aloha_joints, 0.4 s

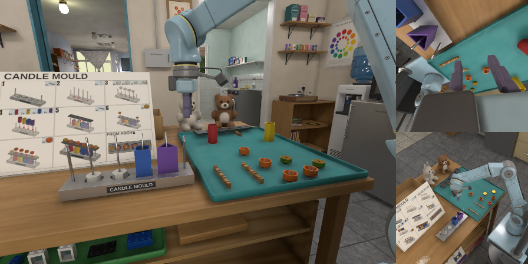R joints 2 22 41 95 -38 81 -52, 473 230 152, 0 0 -100, 95 -30 0, 44. Torso joints 350. Base. Camera -26 321 232, 94 -23 -25, -24 -97 -1
[0.027, 0.378, 0.719, 1.667, -0.663, 1.417, -0.916, 0.61, 0.350, 0.000, 0.000, 0.000]

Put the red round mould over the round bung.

[0.064, 0.496, 0.596, 1.527, -0.700, 1.435, -0.831, 0.61, 0.350, 0.000, 0.000, 0.000]
